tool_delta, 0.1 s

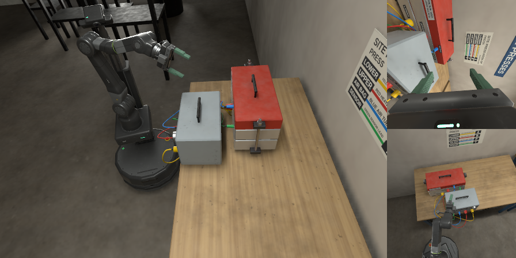R -101 566 907, 84 38 -40, 41 -91 0, 90. Base. Camera 1800, -8 73 68, 99 10 0

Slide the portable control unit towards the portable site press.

done
